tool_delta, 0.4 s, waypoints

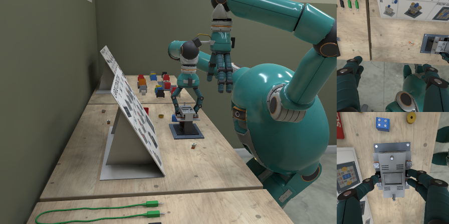R 86 336 1062, 0 100 0, 99 0 14, 63, tips 0 -41 146, 12 40 146, -12 40 146. L 151 169 798, 0 100 0, -14 0 99, 126, tips 0 75 145, 12 -74 147, -12 -74 147. Base. Camera 443, 1 32 95, 100 -3 0

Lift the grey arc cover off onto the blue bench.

R500500500500500500489t500505500i500495500m500495500 L500500500 B500500500
